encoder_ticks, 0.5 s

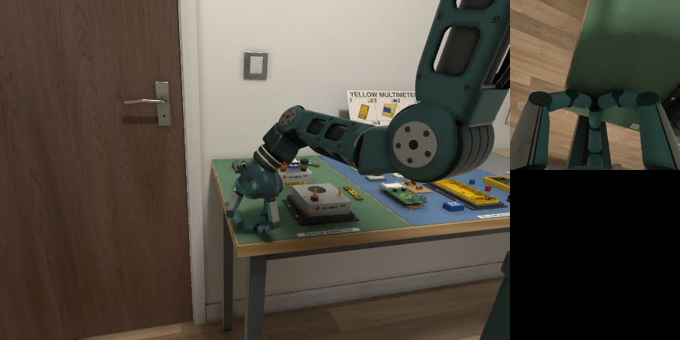R joints -18 0 90 37 -74 110, 371 162 5, 0 0 -100, -13 -99 0, 13, tips 0 -15 135, 13 7 135, -12 7 136. Torso joints 779. Base. Camera -180 298 352, 92 -21 -34, -21 -98 3
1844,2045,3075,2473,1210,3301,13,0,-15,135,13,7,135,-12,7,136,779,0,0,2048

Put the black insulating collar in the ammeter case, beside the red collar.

1963,1909,3256,2562,1275,3139,0,0,-11,133,6,4,131,-5,4,131,779,0,0,2048
